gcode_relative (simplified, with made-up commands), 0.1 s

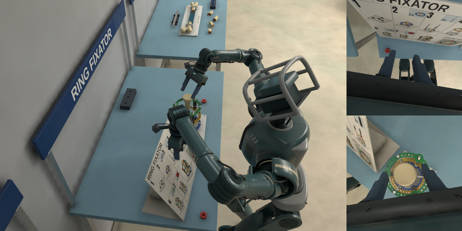R 437 -280 247, 38 41 -83, 75 -66 2, 69. L 411 160 302, 0 0 -100, -16 -99 -1, 36. Base. Camera 270 914 1245, 15 -71 -69, -98 -18 -3

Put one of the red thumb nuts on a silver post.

T1 G91 G1 X-4.8 Y-12.6 Z-3.1 A-1.3 B1.0 C2.9 S48.9
